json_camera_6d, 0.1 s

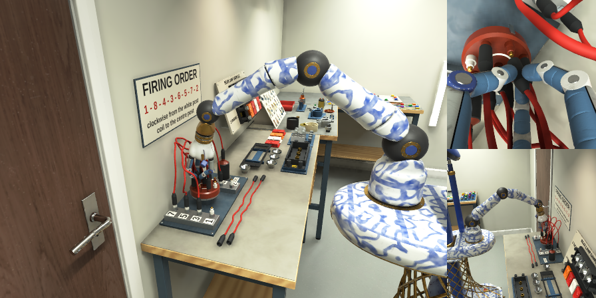R -93 91 1051, -18 82 54, -91 -36 23, 11, tips 0 -14 145, 11 3 143, -12 8 146. Base. Camera 623, -3 -93 -37
{"arm": {"position": [-0.093, 0.091, 1.051], "rotation": [-0.382, 0.449, -0.808, -0.906, -0.355, 0.231], "gripper": 0.011, "thumb": [0.000, -0.014, 0.145], "index": [0.011, 0.003, 0.143], "middle": [-0.012, 0.008, 0.146]}, "base": [0.000, 0.000, 0.000]}

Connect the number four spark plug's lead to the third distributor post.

{"arm": {"position": [-0.091, 0.101, 1.054], "rotation": [-0.389, 0.446, -0.806, -0.900, -0.371, 0.229], "gripper": 0.024, "thumb": [0.000, 0.012, 0.128], "index": [-0.020, -0.012, 0.117], "middle": [0.022, -0.012, 0.116]}, "base": [0.000, 0.000, 0.000]}
